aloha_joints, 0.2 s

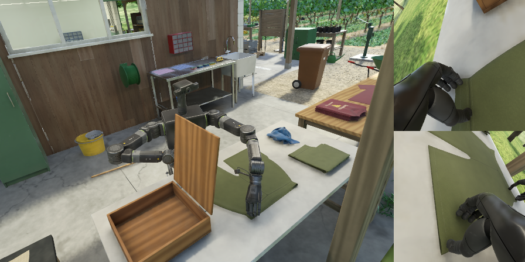R joints 101 51 -101 128 79 -45 6, 387 -74 22, 4 0 -100, 29 96 1, 50, tips 15 14 124, 21 79 126, 4 80 125, -12 80 122, -28 82 109. L joints 97 24 -95 46 102 -48 -24, 735 176 23, 7 8 -99, -76 65 0, 49, tips 15 -15 124, 21 -79 126, 4 -79 125, -12 -80 122, -28 -82 109. Torso joints 186. Base. Camera 1528 -271 982, -86 21 -47, 28 96 -9
[1.701, 0.413, -1.661, 0.804, 1.774, -0.836, -0.422, 0.51, 0.015, -0.015, 0.124, 0.021, -0.079, 0.126, 0.004, -0.079, 0.125, -0.012, -0.080, 0.122, -0.028, -0.082, 0.109, 1.767, 0.889, -1.760, 2.238, 1.382, -0.782, 0.112, 0.52, 0.015, 0.014, 0.124, 0.021, 0.079, 0.126, 0.004, 0.080, 0.125, -0.012, 0.080, 0.122, -0.028, 0.082, 0.109, 0.186, 0.000, 0.000, 0.000]

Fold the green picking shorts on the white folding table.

[1.695, 0.414, -1.659, 0.804, 1.771, -0.831, -0.423, 0.52, 0.015, -0.015, 0.124, 0.021, -0.079, 0.126, 0.004, -0.080, 0.125, -0.012, -0.080, 0.122, -0.028, -0.082, 0.110, 1.759, 0.887, -1.764, 2.232, 1.374, -0.777, 0.109, 0.52, 0.015, 0.014, 0.124, 0.021, 0.079, 0.126, 0.004, 0.080, 0.125, -0.012, 0.080, 0.122, -0.028, 0.082, 0.109, 0.186, 0.000, 0.000, 0.000]
